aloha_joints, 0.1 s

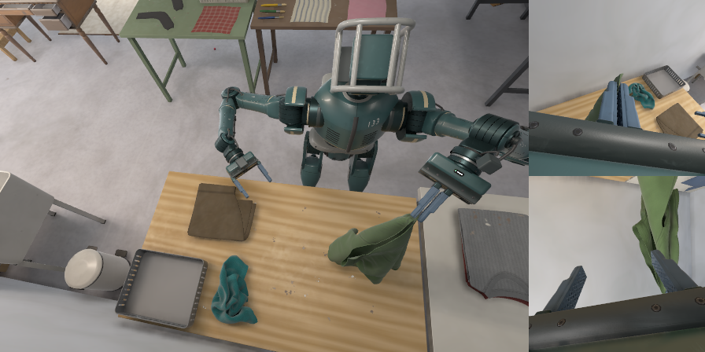R joints 122 120 -110 132 -47 42 -49, 363 -314 1173, 69 69 -21, -71 71 -2, 90. L joints 125 39 -71 89 95 -70 25, 510 96 1469, 73 -53 -43, -59 -81 0, 3. Torso joints 438. Base. Camera 715 -135 2035, -41 -17 -90, -15 98 -11
[2.187, 0.683, -1.239, 1.551, 1.651, -1.222, 0.432, 0.03, 2.124, 2.101, -1.912, 2.308, -0.824, 0.735, -0.856, 0.81, 0.438, 0.000, 0.000, 0.000]

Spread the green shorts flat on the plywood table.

[2.151, 0.703, -1.191, 1.539, 1.729, -1.214, 0.322, 0.00, 2.123, 2.102, -1.910, 2.309, -0.824, 0.735, -0.855, 0.81, 0.438, 0.000, 0.000, 0.000]
